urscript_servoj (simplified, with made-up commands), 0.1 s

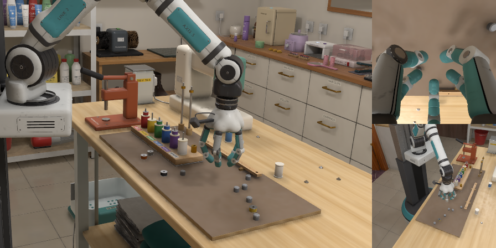R joints 22 33 99 1 48 -79, 572 -206 900, 0 2 -100, 57 82 1, 41, tips 0 -28 147, 27 -9 147, 17 23 147, -17 23 147, -27 -9 147. Torso joints 653. Camera 179 -1447 1410, 21 93 -31, 98 -21 5
servoj([0.3922, 0.5800, 1.7256, 0.0228, 0.8415, -1.3775])
rq_move(189)
set_thumb([0.000, -0.028, 0.147])
set_index([0.027, -0.009, 0.147])
set_middle([0.017, 0.023, 0.147])
set_ring([-0.017, 0.023, 0.147])
set_little([-0.027, -0.009, 0.147])
set_torso([0.653])

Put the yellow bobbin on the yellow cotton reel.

servoj([0.4569, 0.6685, 1.5970, 0.0144, 0.8763, -1.4450])
rq_move(188)
set_thumb([0.000, -0.029, 0.147])
set_middle([0.017, 0.024, 0.147])
set_ring([-0.018, 0.023, 0.147])
